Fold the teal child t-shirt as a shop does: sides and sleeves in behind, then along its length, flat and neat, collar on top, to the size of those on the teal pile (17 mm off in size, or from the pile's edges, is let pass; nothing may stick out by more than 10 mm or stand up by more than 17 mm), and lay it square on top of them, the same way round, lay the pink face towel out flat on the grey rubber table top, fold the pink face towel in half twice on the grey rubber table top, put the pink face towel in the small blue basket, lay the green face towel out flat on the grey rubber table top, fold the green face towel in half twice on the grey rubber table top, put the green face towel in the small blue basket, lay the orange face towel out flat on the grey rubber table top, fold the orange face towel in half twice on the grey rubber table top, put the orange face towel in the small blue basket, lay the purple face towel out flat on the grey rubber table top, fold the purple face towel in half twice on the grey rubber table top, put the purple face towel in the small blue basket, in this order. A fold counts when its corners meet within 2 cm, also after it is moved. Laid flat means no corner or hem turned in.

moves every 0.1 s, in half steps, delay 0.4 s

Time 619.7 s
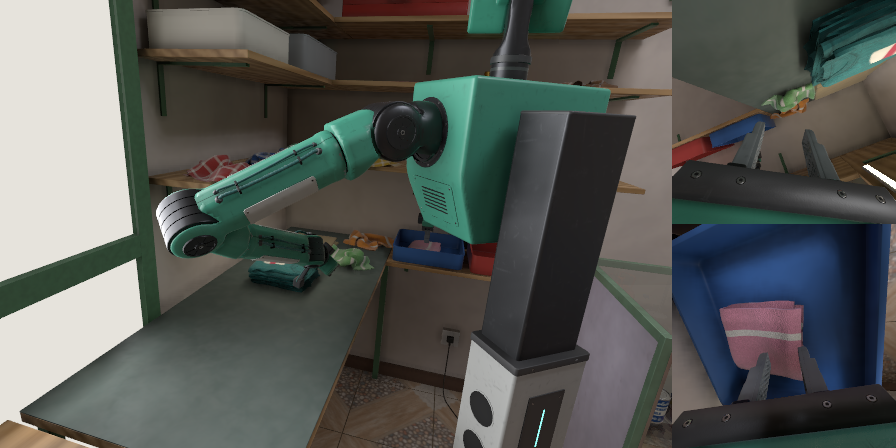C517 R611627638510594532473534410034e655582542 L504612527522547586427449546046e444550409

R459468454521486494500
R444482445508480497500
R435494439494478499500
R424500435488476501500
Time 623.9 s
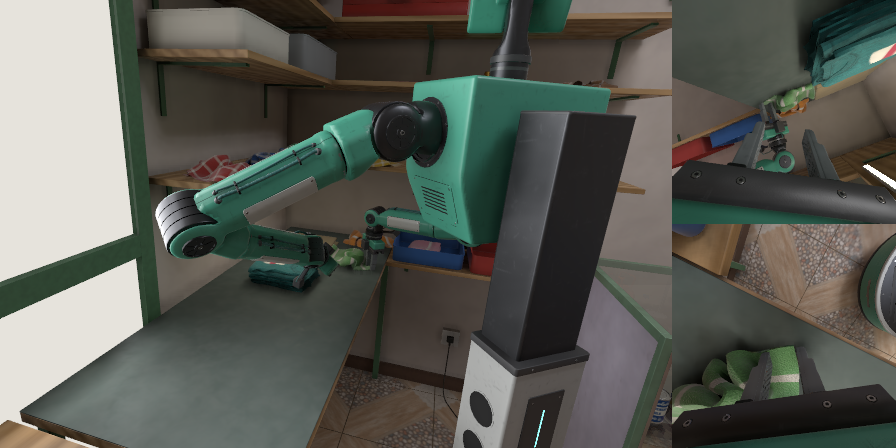C517 R546647599497600508534508406030e620582536 L504612527522547586427449546046e444550409

R501502507501500502493
R501502507503500500493
R501502507
R501502507500500500493
R499502508
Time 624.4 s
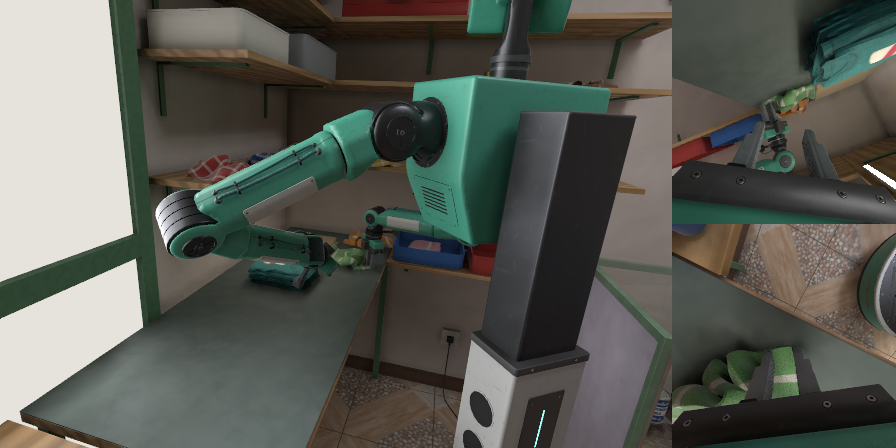C517 R546647600497600508534508406023e619581536 L504612527522547586427449546046e444550409

R499502508501500502496
hold
R500500503503500500497
hold
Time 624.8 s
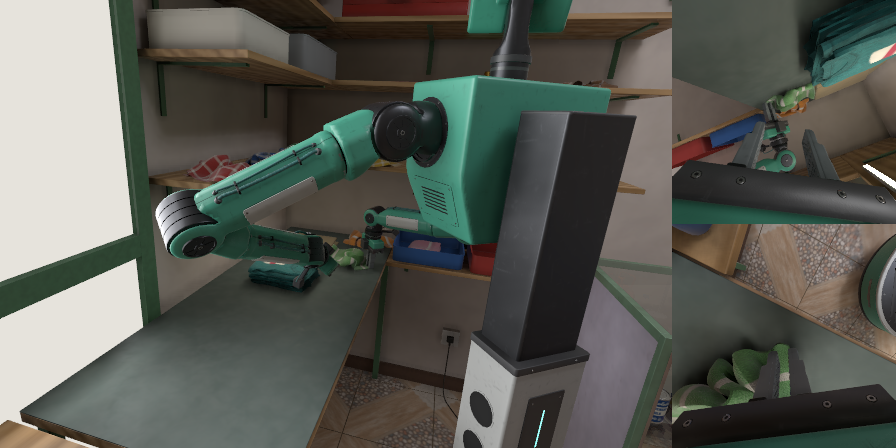C517 R546647601497600508534508407012e618580537 L504612527522547586427449546046e444550409

R501502502500500500500
hold
hold
hold
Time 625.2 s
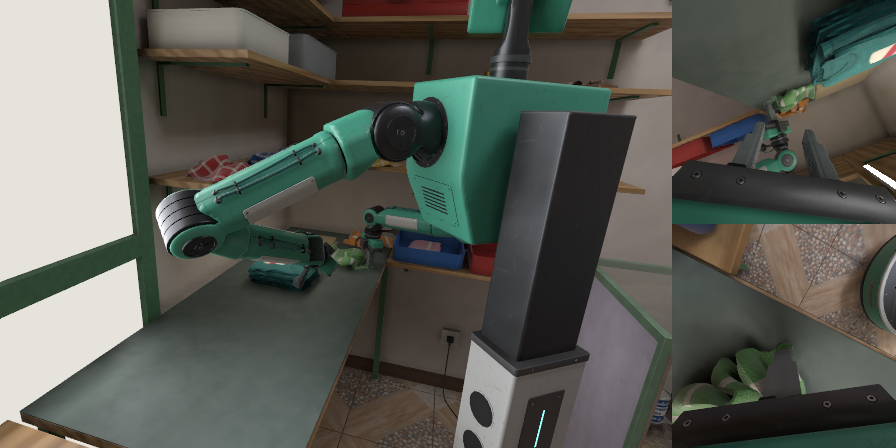C517 R545647602497600508535509407000e618580538 L504612527522547586427449546046e444550409

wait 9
R501504502
hold
R503502500
hold
hold
hold
hold
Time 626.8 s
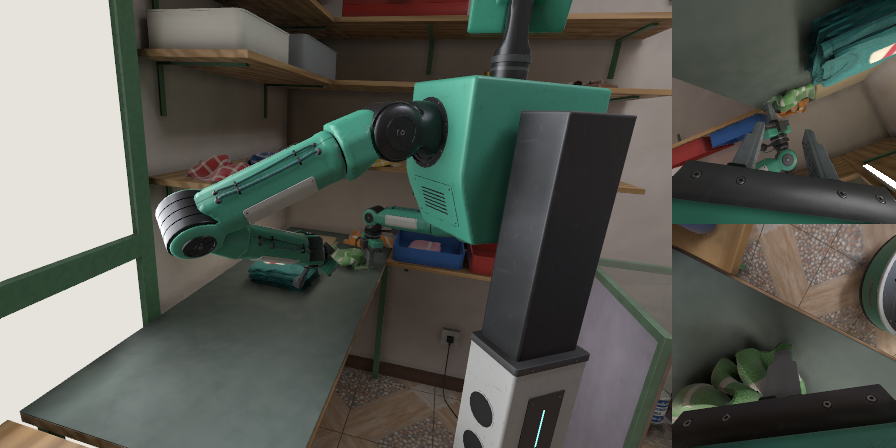C517 R545647602497600508535508407000e617579538 L504612527522547586427449546046e444550409

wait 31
R501498502501500502506
R501492502503500500510
R502484499504500502500
R502478496504498502518
R505476494
R507478489503500500508
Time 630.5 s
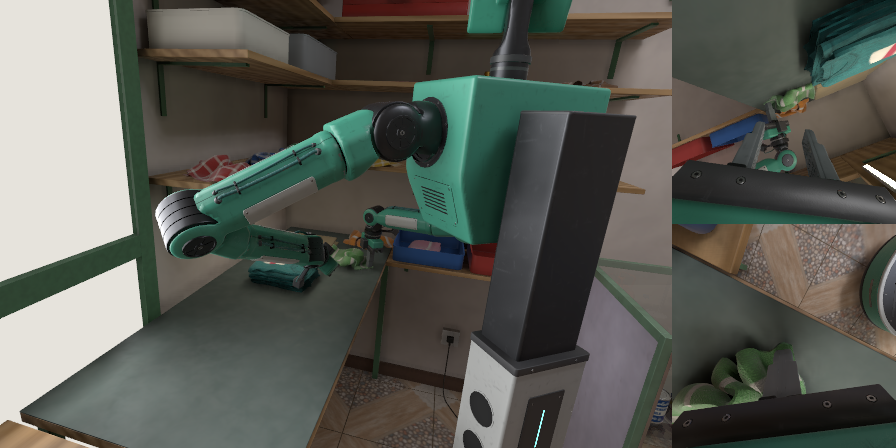C517 R545646602497600508535509407000e618579538 L504612527522547586427449546046e444550409

R506484488
R505490491501500502500
R504494495
hold
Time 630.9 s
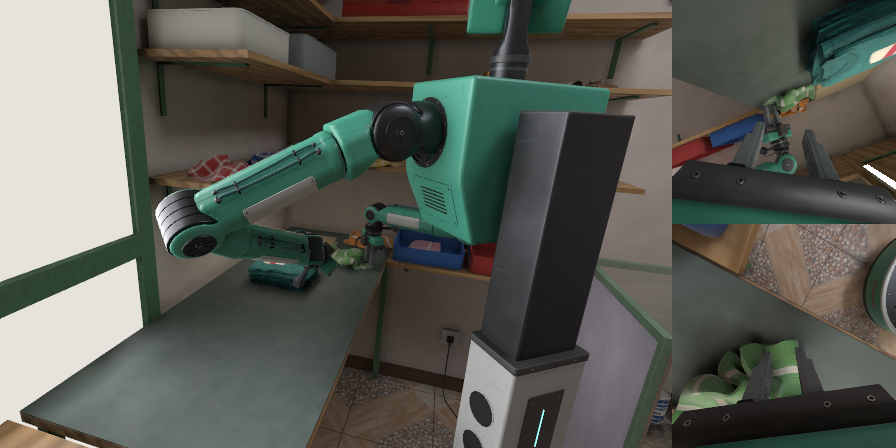C517 R545643602496599510535511407028e620581537 L504612527522547586427449546046e444550409

hold
R499510506497498500497
R497520510495498496497
R498526507
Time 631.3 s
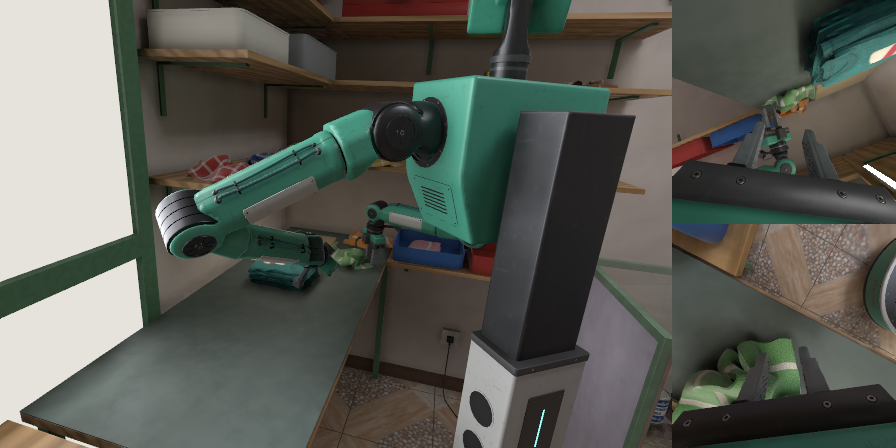C517 R546640600495599512535513407036e622583536 L504612527522547586427449546046e444550409

R500528500
R503516498
R503504498
hold
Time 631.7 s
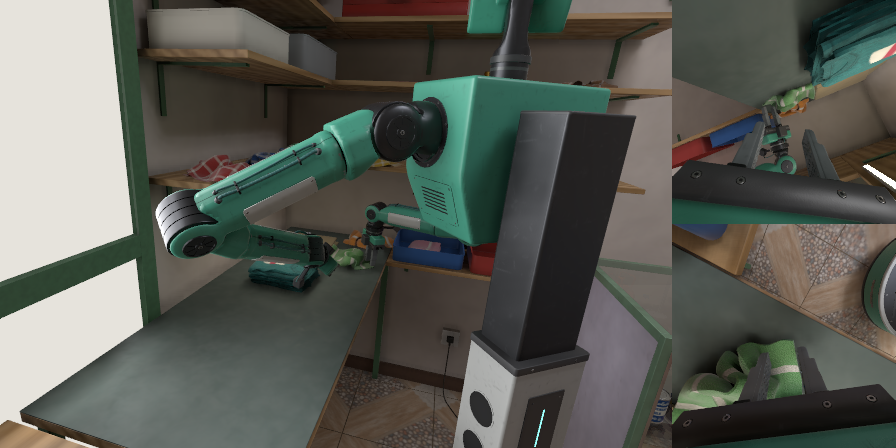C517 R546643601497599510536510407033e620581537 L504612527522547586427449546046e444550409

hold
hold
hold
R503504498
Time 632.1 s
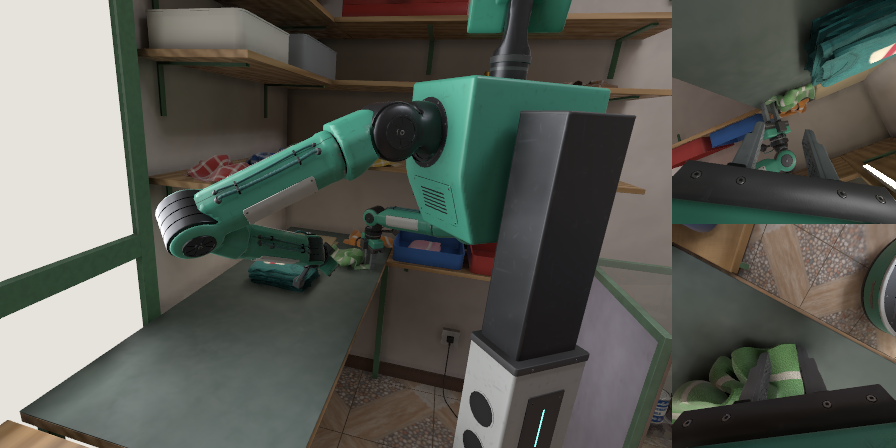C517 R545646602497600509536510407033e618580537 L504612527522547586427449546046e444550409

hold
R503506498
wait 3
R503506500500500500494
R501506502501500502500
R501504504504500502493
R499504508507500502500
R500504510508500504493
R500504510508500504500
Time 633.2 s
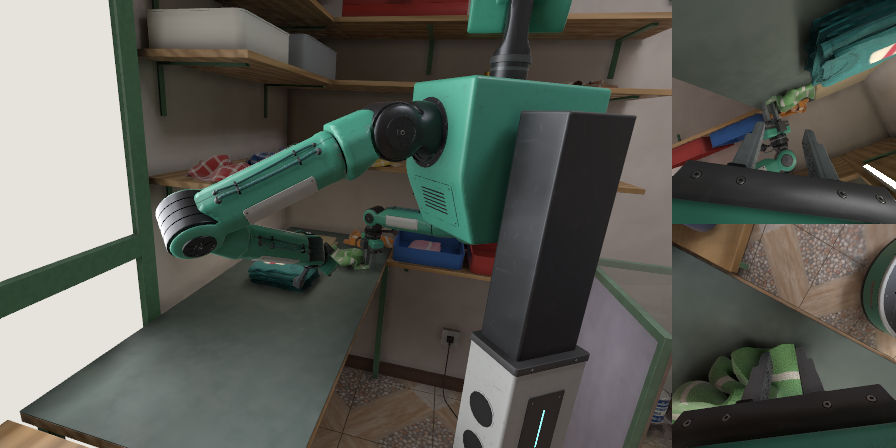C517 R545647602497600509536509407028e618580537 L504612527522547586427449546046e444550409

R501504507510500503493
R501504507512500503500
R502502506515500506496
R502504509520500510500
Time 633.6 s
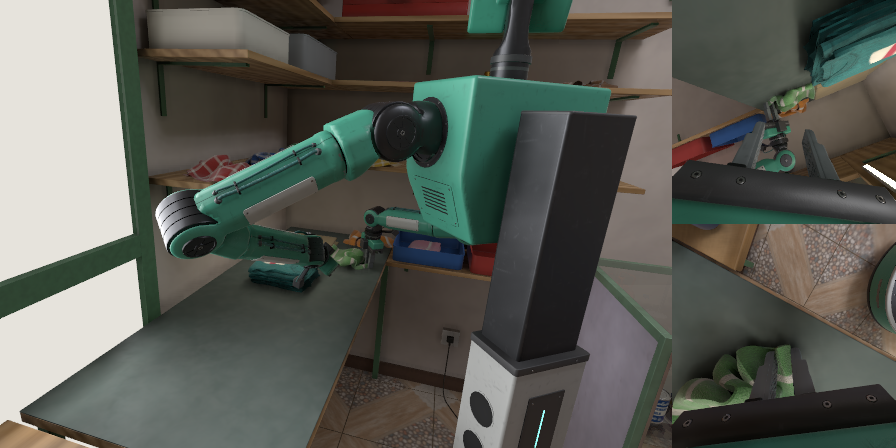C517 R545647603495599512536513408017e619581537 L504612527522547586427449546046e444550409

R501502507519500508497
R501502504512500503500
hold
R502504503
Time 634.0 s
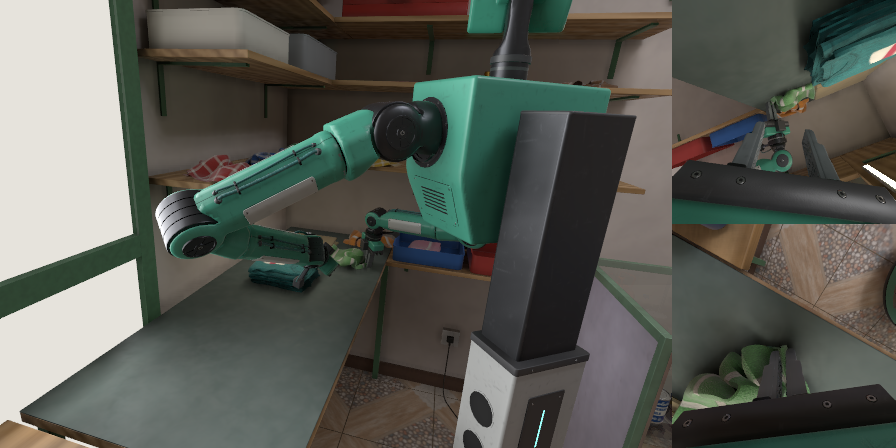C517 R544646604492597522536523410006e621583536 L504612527522547586427449546046e444550409

R502504503501500502500
R502504503501500502504
hold
hold
hold
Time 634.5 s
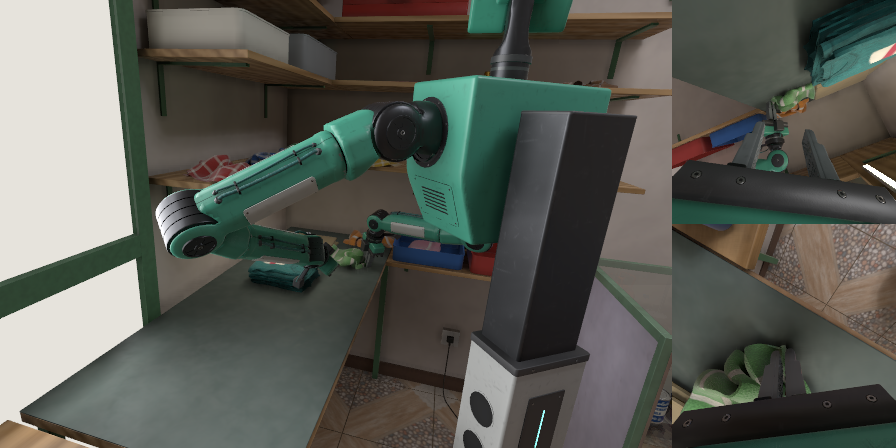C517 R544646605490595528535530411005e624585534 L504612527522547586427449546046e444550409

hold
R502500503 L503494500
R502488503e497484500 L503482500e498484501
R501474502e497470500 L502470499e500470500
R502470499e497466500 L502470496e501470502
R502480496e497480500 L504482495e501484502
L503494498
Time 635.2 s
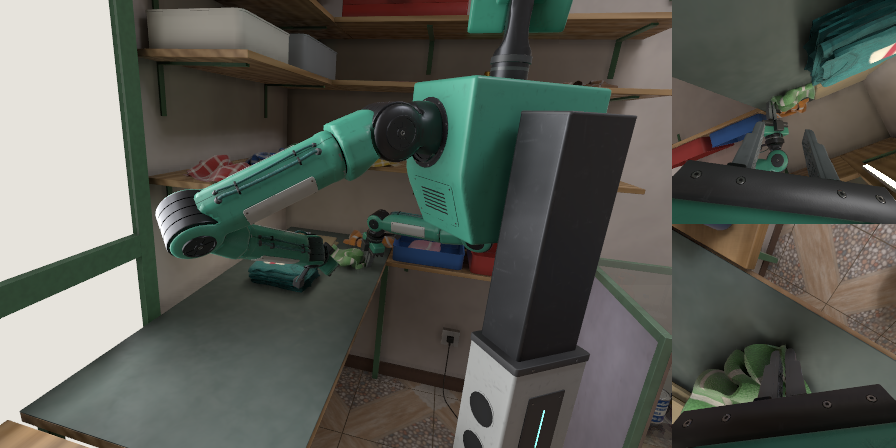C517 R544646605489595528535530411005e625585534 L504612527522547586427449546046e444550409

R502498499
R503498500501500502500
hold
hold
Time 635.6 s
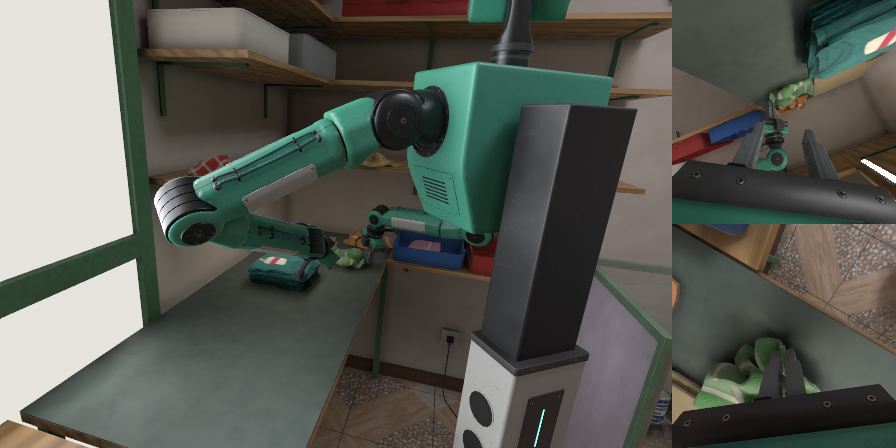C517 R544642605489595529535531411005e624580534 L504606527522547586427449546046e444544409

R502480496503500500500
R501458494504500502500
R499432488507500502500
R499410486508500504500
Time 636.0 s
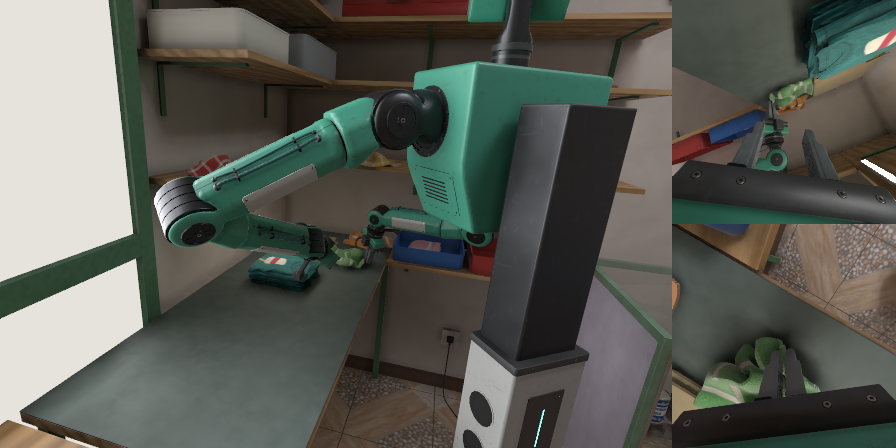C517 R544642605489595529535531412005e625580533 L504606527522547586427450546046e444545409

R496398482512496503500
R495394481518490504500
R491396479521486504500
R489396476522482503500
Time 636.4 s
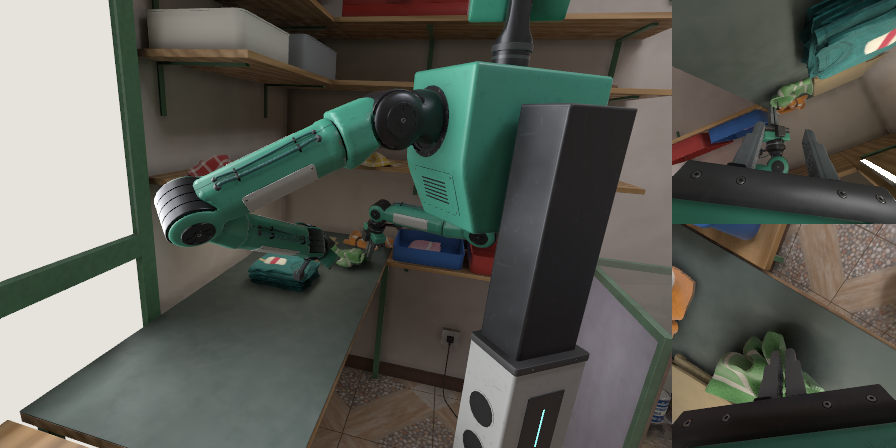C517 R544636604488594531535533412005e628581533 L504606527522547586427449546046e444545409

R486396473524482502500
R487400470525482503500
R487406467527480502500
R490412467527480499500
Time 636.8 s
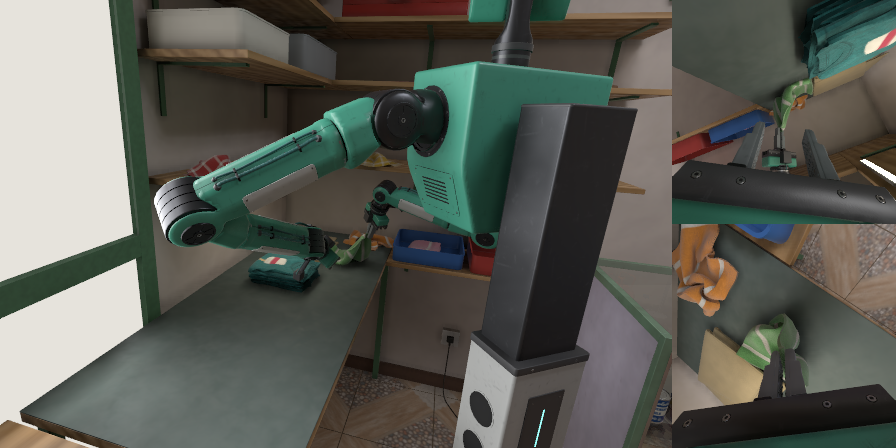C517 R542611600483589542539545420005e633582534 L504606527522547586427449546046e444545409

R491418466526480498500
R493422465526480495500
R495424464526480495500
R496428460528480496500
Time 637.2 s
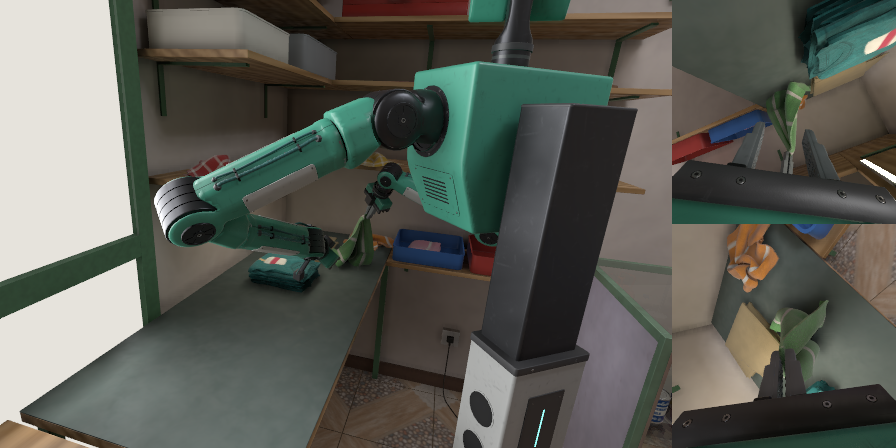C517 R539589593474579555548560436005e636580537 L504606527522547586427449546046e444545409

R498432456528480496500
R496434452528480496500
R496438450528482493500
R495442445527482492500
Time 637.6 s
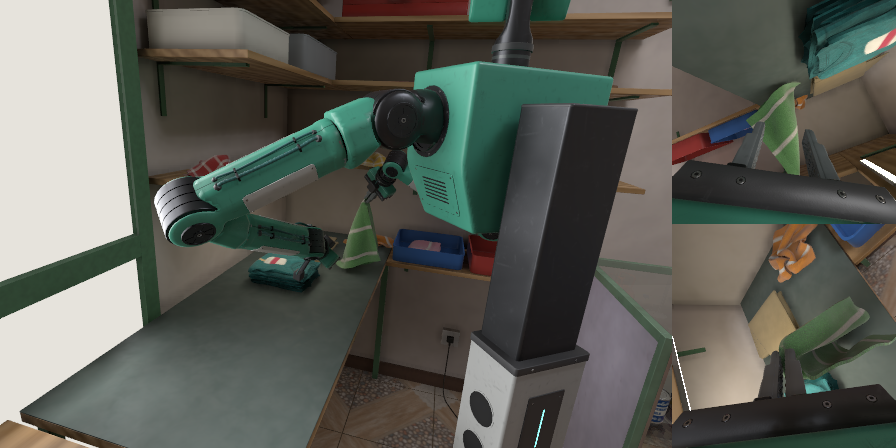C517 R537572586468568566558569457005e638577541 L504606527522547586427449546046e444545409

R495446438525480490500
R494448431526480488500
R494452424526482488500
R495456418526482488500
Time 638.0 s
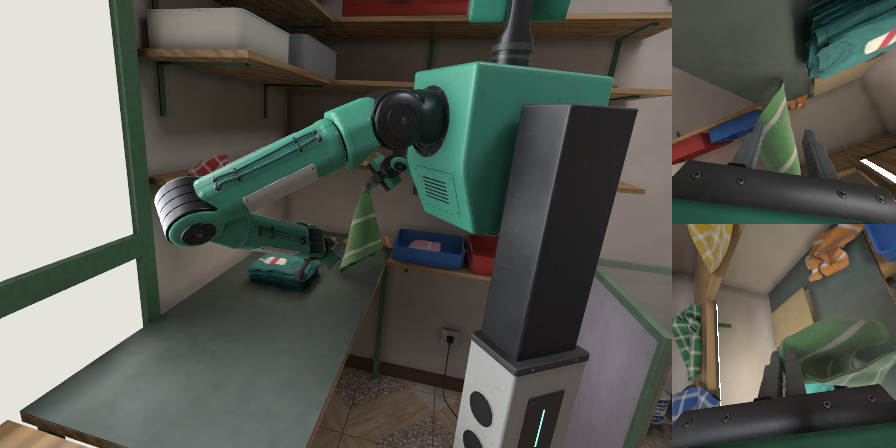C517 R536558576460555573566573482005e639573545 L504606527522547586427449546046e444545409

R496464430520484490500
R498476448514488492500
R499486470509494495500
R503494488
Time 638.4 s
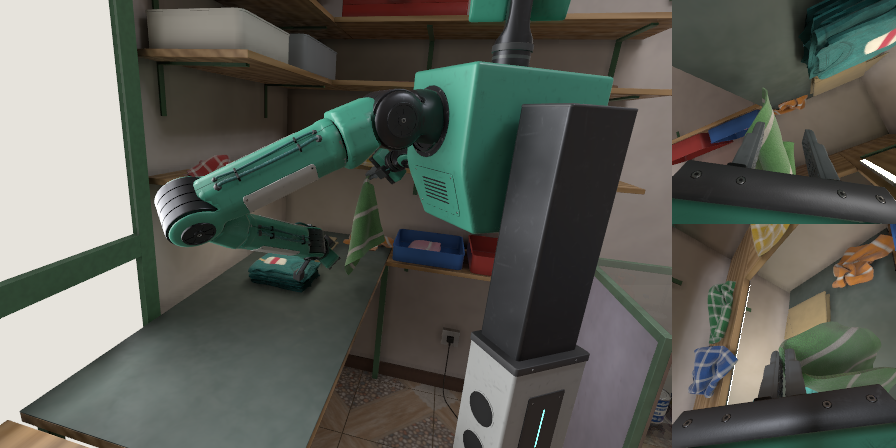C517 R534547561453543577573569506005e635569549 L504606527522547586427449546046e444545409

hold
hold
hold
hold
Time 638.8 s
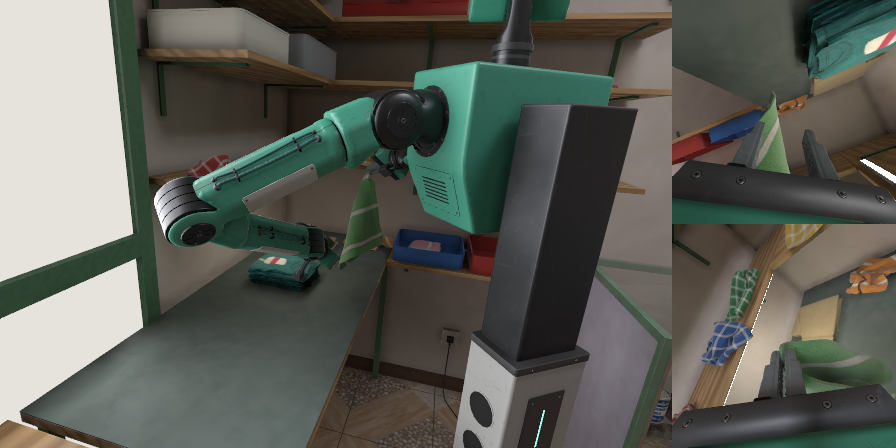C517 R533542549449537577576562520005e630566550 L504606527522547586427449546046e444545409

hold
hold
hold
B500500504
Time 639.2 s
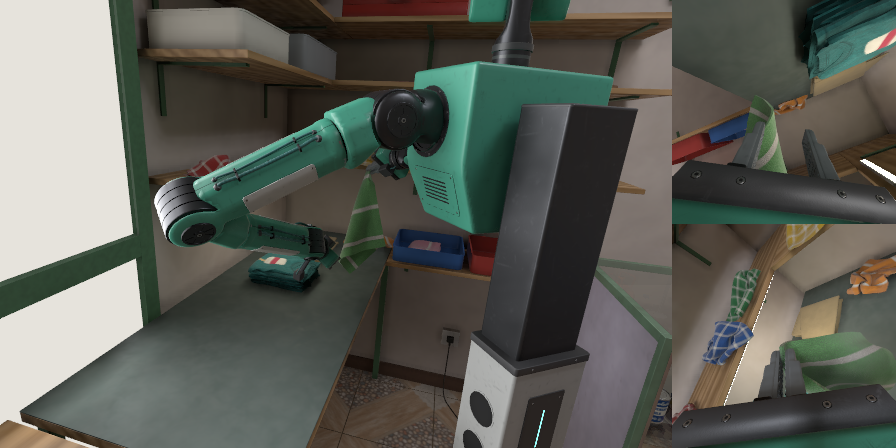C517 R534541549449537577576562520005e630566550 L504606527522547586427449546046e444545409

B499500513
B499499523
B498499533
B498499543
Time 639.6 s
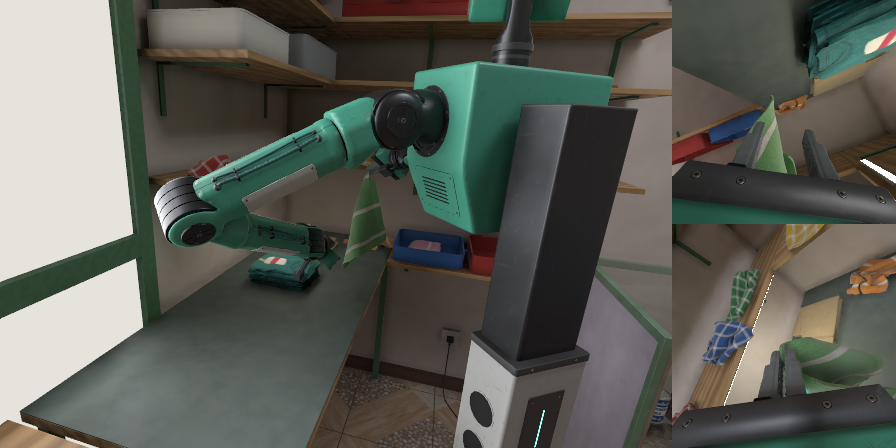C517 R533542549449537577576562520005e630566550 L504606527522547586427449546046e444545409

B497498552
B497498560
B496498566
B496498571
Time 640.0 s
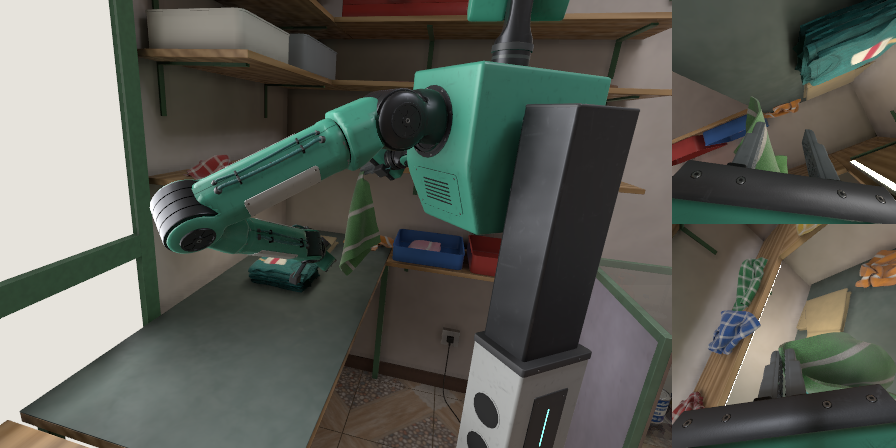C517 R527542544444537574574562525005e623566552 L499606520516547587424449541046e446545399

B496497575
B496497578
B496498579
B496498578
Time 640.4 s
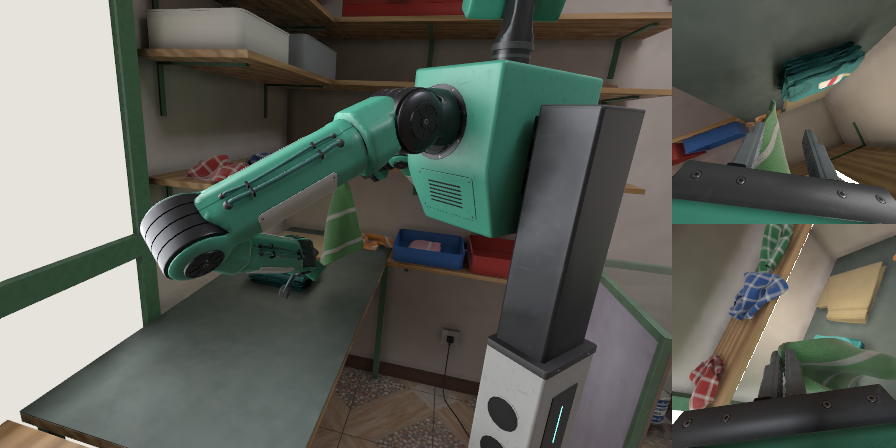C517 R513542532433537565569562536005e604566554 L489606504503547588419449529046e457545372

B496497576
B496497573
B497498569
B497498562
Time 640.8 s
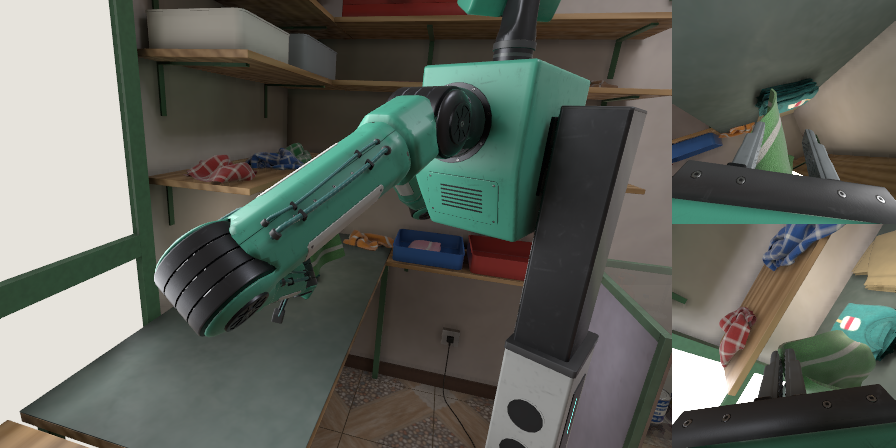C517 R494542506419537545558562553005e579566552 L478606473480547586414449507046e478545341

B497498555
B497499547
B498499537
B499499527
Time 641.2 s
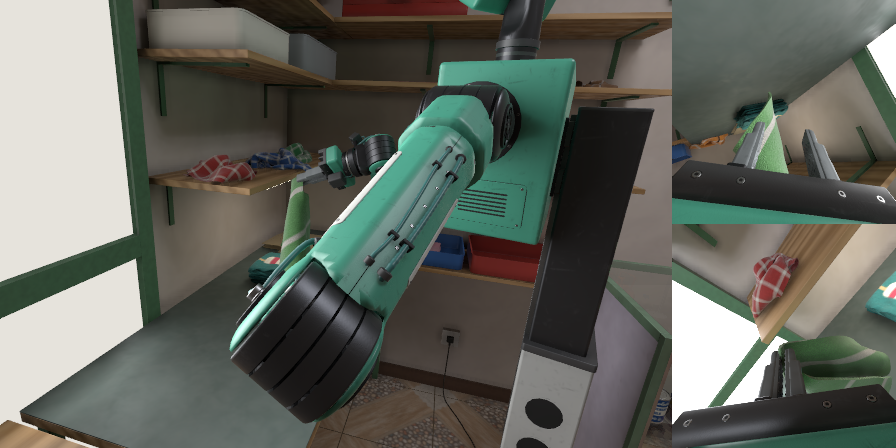C517 R483541481411537526545562564005e556566544 L475606445461547579415449488046e505545316

B499500517
B499500508
hold
hold
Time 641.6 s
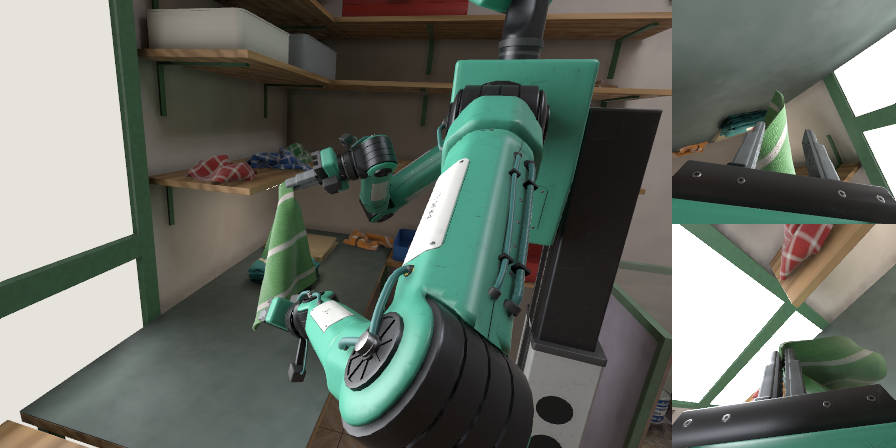C517 R479542464408537514536562570005e542566537 L476606428451547573417449476046e525545303

hold
hold
hold
R477502490502500503500 L503498472500498500500
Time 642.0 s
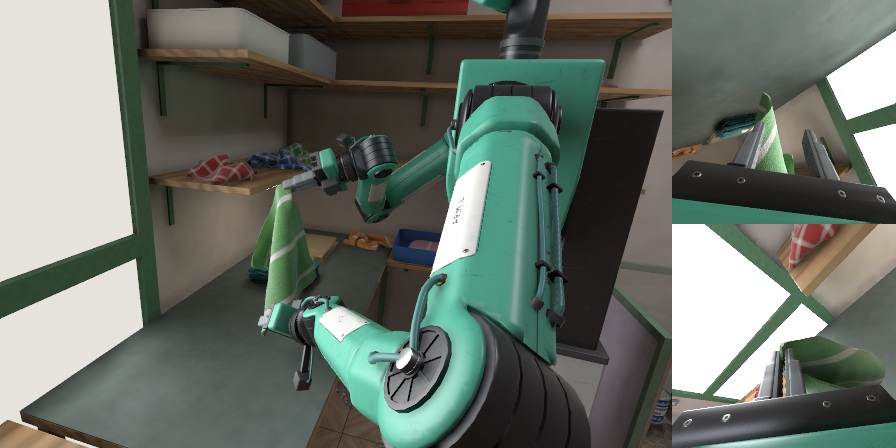C517 R478542459408537510533562571005e539566535 L477606422447547571418449473046e529545301

R450508481505500504500 L504500444500496500500
R439510474505498504500 L506500432500496500500
R445508475504498505500 L505500438500496500500
R467504487 L505500464
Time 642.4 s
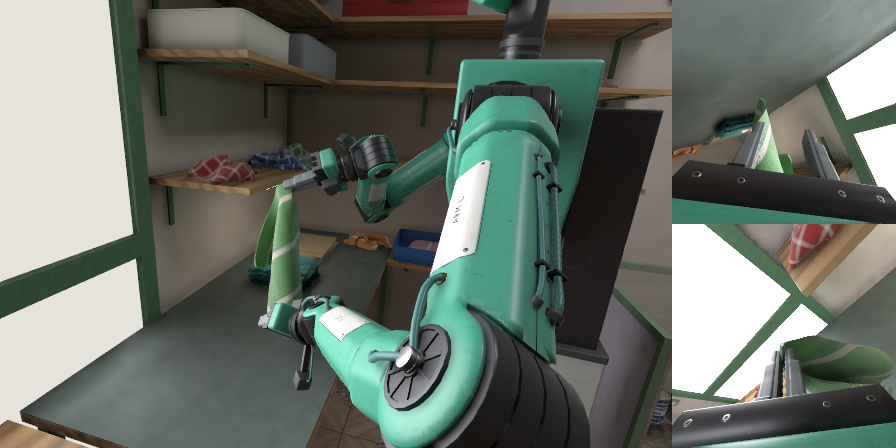C517 R478542459408537510532562571005e539566535 L477606422448547571418449473046e529545301

L503498490
R502496503
hold
hold
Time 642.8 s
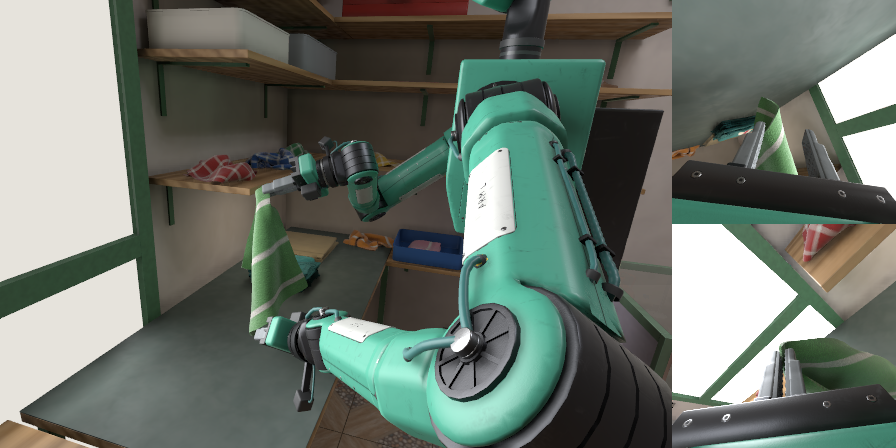C517 R466544454407535511531561573005e535564531 L477606409446547570419450470046e536536295

hold
R504498499
hold
hold
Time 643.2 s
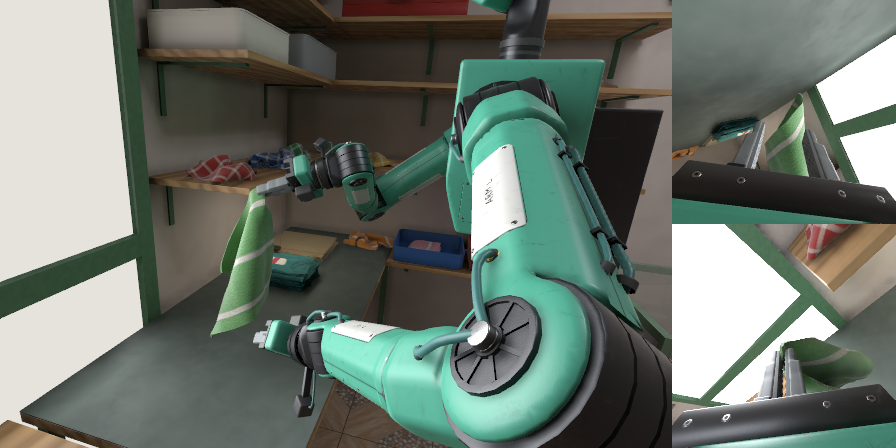C517 R465544454407534511530561573005e535564531 L477606408445547569419450470046e537536294

hold
hold
hold
hold
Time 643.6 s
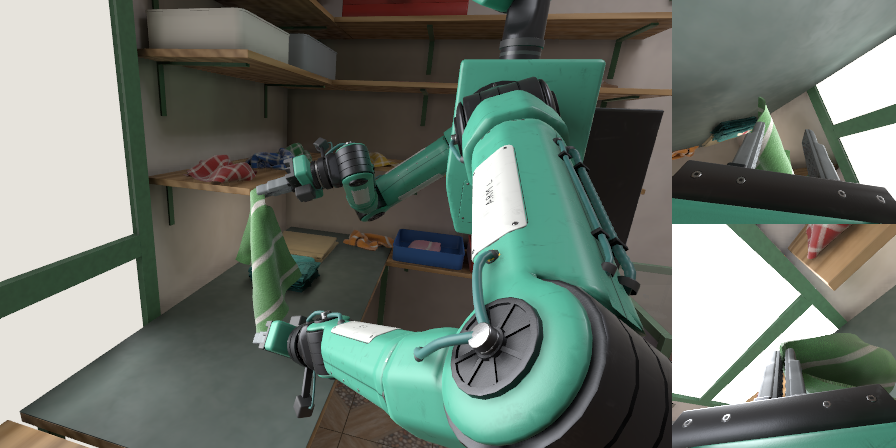C517 R465544453407534511530561573005e535564530 L477606408445547569419450470046e537536294

hold
hold
hold
hold
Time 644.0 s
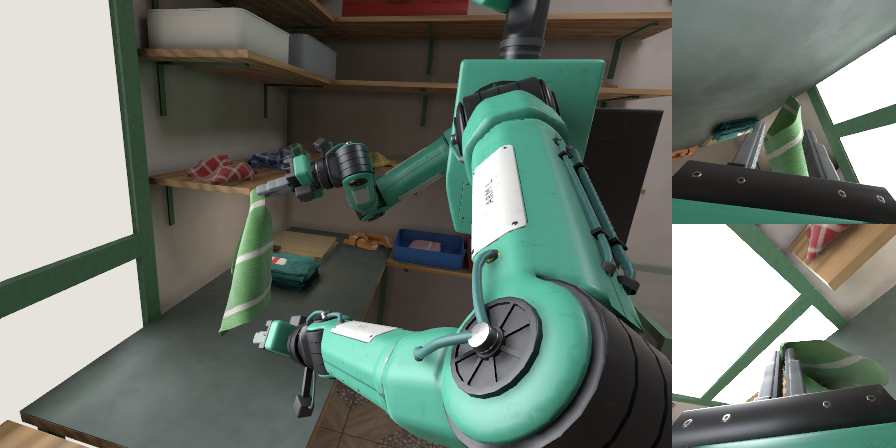C517 R465544453407534511530561573005e535564530 L477606408445547569419450470046e537536294

hold
hold
hold
hold
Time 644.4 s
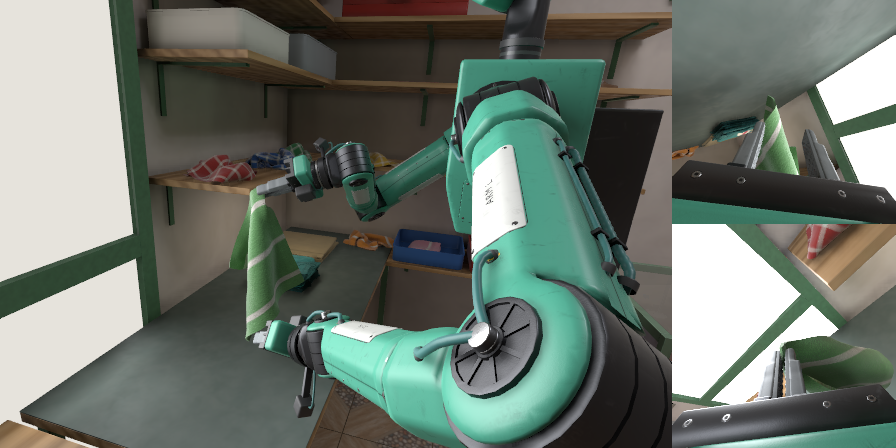C517 R465544453407534511531561573005e535564530 L477606408445547569419450470046e537536294

hold
hold
hold
hold
